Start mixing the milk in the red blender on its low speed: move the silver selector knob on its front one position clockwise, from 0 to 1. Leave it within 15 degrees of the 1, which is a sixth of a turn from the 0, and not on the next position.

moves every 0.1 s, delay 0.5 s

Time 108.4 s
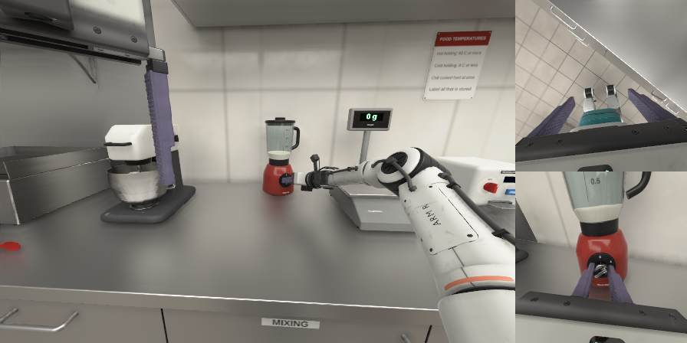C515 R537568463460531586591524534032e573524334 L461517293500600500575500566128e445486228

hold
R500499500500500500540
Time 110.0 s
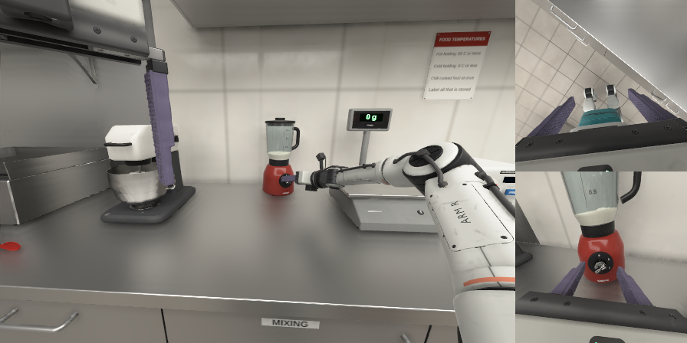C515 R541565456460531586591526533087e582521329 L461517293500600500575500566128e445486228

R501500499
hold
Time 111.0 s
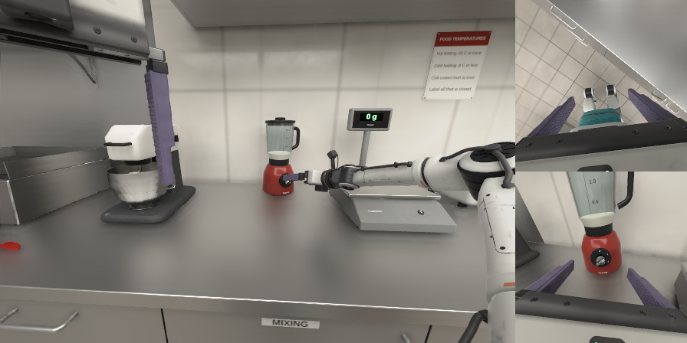C515 R545562445460531586591526533128e596519319 L461517293500600500575500566128e445486228

hold
hold
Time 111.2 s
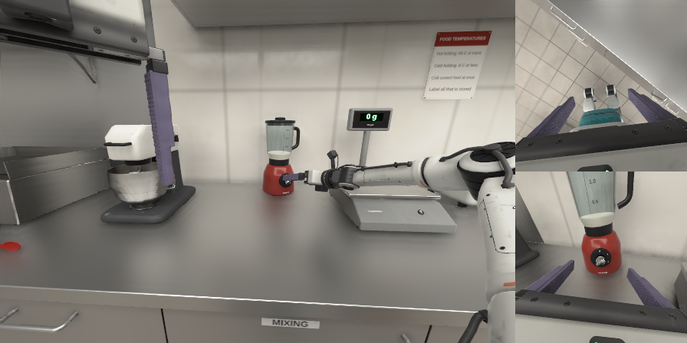C515 R545562445460531586591526533128e596519319 L461517293500600500575500566128e445486228

hold
hold
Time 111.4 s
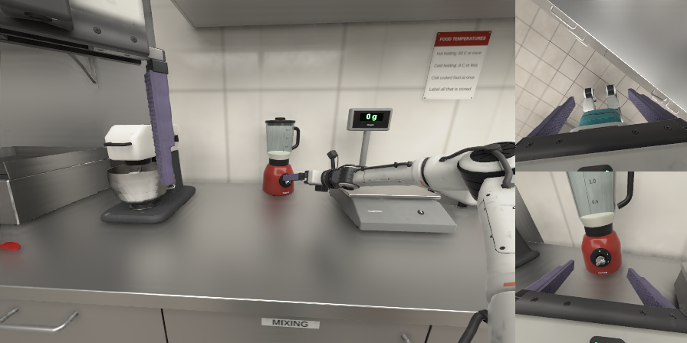C515 R545562445460531586591526533128e596519319 L461517293500600500575500566128e445486228

hold
hold
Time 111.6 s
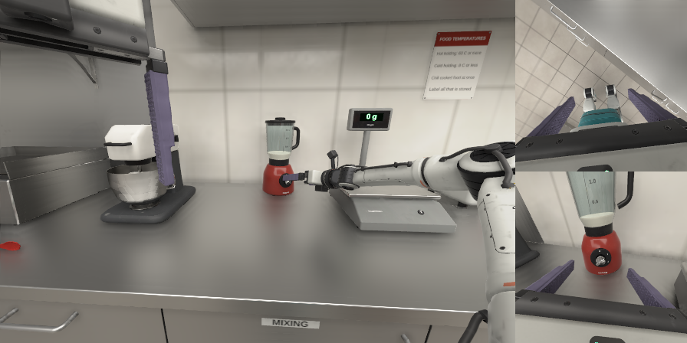C515 R545562445460531586591526533128e596519319 L461517293500600500575500566128e445486228

hold
hold
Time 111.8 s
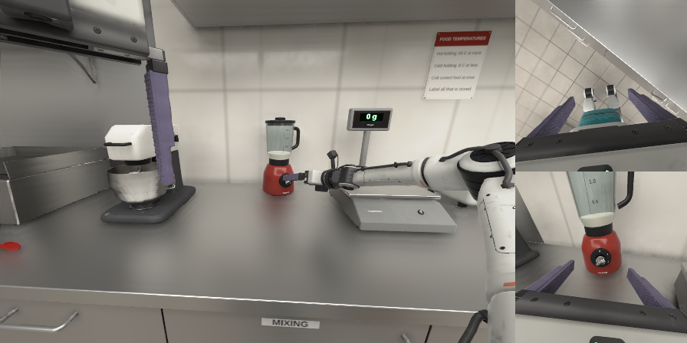C515 R545562445460531586591526533128e596519319 L461517293500600500575500566128e445486228

hold
hold
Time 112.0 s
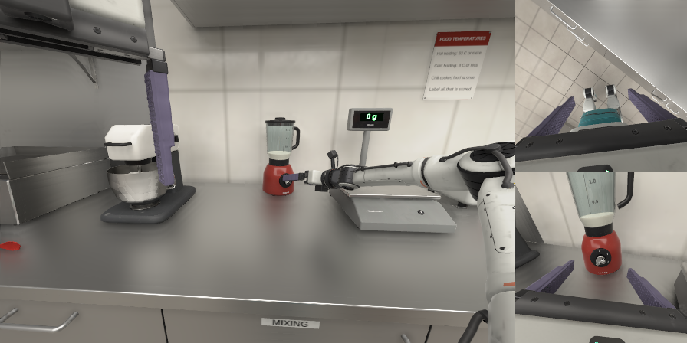C515 R545562445460531586591526533128e596519319 L461517293500600500575500566128e445486228

hold
hold
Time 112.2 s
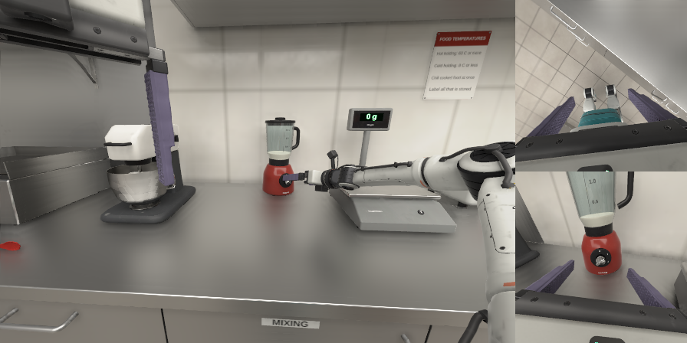C515 R545562445460531586591526533128e596519319 L461517293500600500575500566128e445486228

hold
hold
